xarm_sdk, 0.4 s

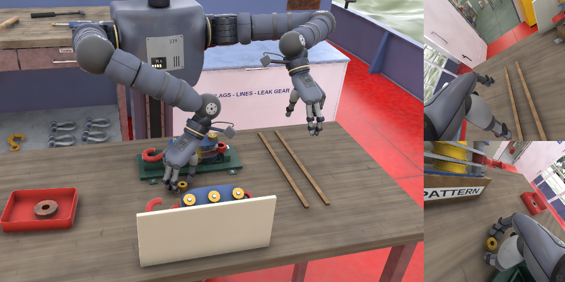R 524 -70 16, 0 0 -100, 42 -91 0, 38, tips 15 20 124, 24 74 125, 6 73 125, -10 41 66, -22 39 60. L 511 291 143, 2 0 -100, -99 -13 -2, 96, tips 16 12 123, 24 -106 124, 7 -106 126, -10 -40 66, -21 -39 60. Base. Camera 1387 -341 734, -78 32 -54, 35 93 4
right.set_servo_cartesian([523.8, -69.9, 15.8, -180.0, 0.0, 25.1])
right.set_gripper_position(341)
right.move_thumb(14.7, 19.8, 124.1)
right.move_index(24.0, 73.7, 125.5)
right.move_middle(5.9, 73.0, 124.9)
right.move_ring(-10.1, 40.5, 66.4)
right.move_little(-21.5, 38.7, 60.0)
left.set_servo_cartesian([511.2, 290.9, 143.0, -179.0, -0.2, -82.3])
left.set_gripper_position(850)
left.move_thumb(15.6, 12.1, 123.0)
left.move_index(23.9, -105.9, 124.3)
left.move_middle(6.8, -106.0, 125.7)
left.move_ring(-9.7, -39.9, 66.3)
left.move_little(-21.2, -38.8, 59.5)
base.move(0.0, 0.0, 0.0)

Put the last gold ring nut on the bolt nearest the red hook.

right.set_servo_cartesian([523.8, -69.8, 15.8, -180.0, 0.0, 25.1])
right.set_gripper_position(223)
right.move_thumb(14.8, 26.5, 124.1)
right.move_index(24.0, 64.0, 125.5)
right.move_middle(5.9, 66.1, 124.9)
right.move_ring(-10.2, 40.7, 65.5)
right.move_little(-21.2, 38.7, 60.1)
left.set_servo_cartesian([511.3, 291.0, 142.9, -179.0, -0.2, -82.3])
left.move_thumb(15.5, 12.3, 123.4)
left.move_index(23.8, -106.2, 124.1)
left.move_middle(6.7, -106.2, 125.7)
left.move_ring(-9.7, -40.0, 66.5)
left.move_little(-20.9, -38.9, 59.1)
base.move(0.1, 0.0, 0.0)
